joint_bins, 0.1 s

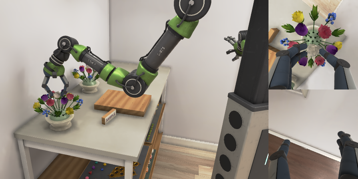R joints 17 -6 138 -13 -92 -19, 537 -380 1162, 94 -25 -22, 29 31 90, 126, tips 0 -75 146, 12 74 147, -12 74 147. L joints 54 25 94 -20 -84 -152, 389 702 1030, 0 0 -100, 8 100 0, 31, tips 0 24 146, 12 -24 146, -12 -23 146. Torso joints 708. Base. Camera -649 676 1471, 87 -30 -39, -31 -95 3

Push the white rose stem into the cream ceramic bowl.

128 128 128 128 128 128 255 128 128 128 128 128 128 128 128 128 128 128 128 128 128 128 33 128 131 129 128 126 128 128 126 128 128 128 128 128
